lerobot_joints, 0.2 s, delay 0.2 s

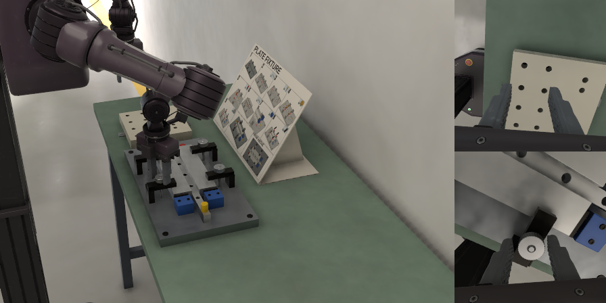R joints 67 33 -107 118 -72 -31 140, 282 -94 92, 0 0 -100, 54 -84 0, 39. L joints 93 97 -116 120 -70 -12 25, 301 417 166, 0 0 -100, 100 6 0, 42. Torso joints 917. Base. Camera 3 -1433 963, 28 82 -50, 94 -33 0
{"right_j1.pos": 67.5, "right_j2.pos": 32.9, "right_j3.pos": -107.0, "right_j4.pos": 118.0, "right_j5.pos": -72.2, "right_j6.pos": -30.6, "right_j7.pos": 140.4, "right_grip.pos": 35, "left_j1.pos": 93.3, "left_j2.pos": 96.6, "left_j3.pos": -116.0, "left_j4.pos": 119.9, "left_j5.pos": -70.3, "left_j6.pos": -11.7, "left_j7.pos": 24.8, "left_grip.pos": 38, "t1.pos": 917.1, "forward.pos": 0.0, "left.pos": 0.0, "turn_left.pos": 0.0}

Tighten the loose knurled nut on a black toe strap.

{"right_j1.pos": 70.9, "right_j2.pos": 31.8, "right_j3.pos": -110.9, "right_j4.pos": 118.2, "right_j5.pos": -69.5, "right_j6.pos": -29.0, "right_j7.pos": 111.4, "right_grip.pos": 34, "left_j1.pos": 93.3, "left_j2.pos": 96.5, "left_j3.pos": -116.0, "left_j4.pos": 119.9, "left_j5.pos": -70.3, "left_j6.pos": -11.7, "left_j7.pos": 24.9, "left_grip.pos": 38, "t1.pos": 917.1, "forward.pos": 0.2, "left.pos": 0.0, "turn_left.pos": 0.0}
